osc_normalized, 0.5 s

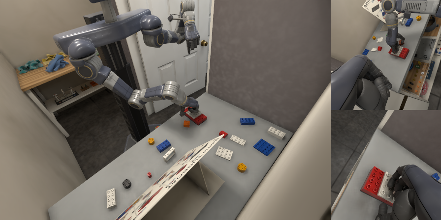R 461 72 34, -1 -6 -100, 20 98 -6, 22, tips 17 21 106, 17 73 107, 6 43 74, -10 41 66, -22 39 59. L 282 301 261, 1 0 -100, -77 64 0, 0, tips 21 -44 80, 17 -48 125, 6 -43 75, -10 -41 66, -23 -38 59. Base. Camera 876 -396 651, -59 44 -67, 69 72 -13

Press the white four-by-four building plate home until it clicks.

[-0.004, 0.003, -0.122, 0.000, 0.007, 0.001, 0.54, 0.000, 0.000, 0.000, 0.001, 0.006, 0.004, 0.000, 0.000, 0.000, 0.000, 0.000, 0.000, 0.000, 0.000, 0.000, -0.002, -0.001, 0.001, 0.000, 0.000, 0.000, 1.00, 0.000, 0.000, 0.000, 0.000, 0.000, 0.000, 0.000, 0.000, 0.000, 0.000, 0.000, 0.000, 0.000, 0.000, 0.000, 0.000, 0.000, 0.000]
